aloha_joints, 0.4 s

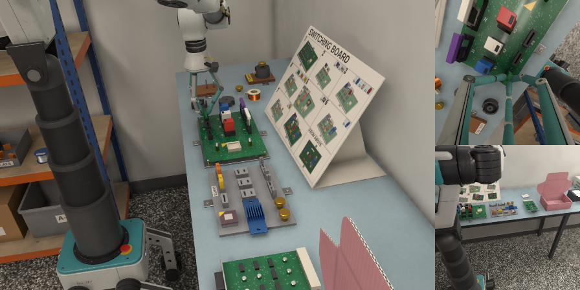R joints 82 17 -114 91 -100 63 78, 427 31 36, 1 1 -100, -100 -1 -1, 3, tips 0 -8 197, 2 7 197, -4 7 197. Torso joints 483. Base. Camera 389 -1090 616, 5 84 -53, 99 -12 -9
[1.423, 0.290, -1.995, 1.583, -1.751, 1.104, 1.357, 0.02, 0.000, -0.008, 0.197, 0.002, 0.007, 0.197, -0.004, 0.007, 0.197, 0.483, 0.000, 0.000, 0.000]

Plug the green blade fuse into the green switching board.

[1.427, 0.291, -1.994, 1.594, -1.749, 1.112, 1.363, 0.20, 0.000, 0.015, 0.188, -0.023, -0.013, 0.183, 0.021, -0.012, 0.183, 0.482, 0.000, 0.000, 0.000]
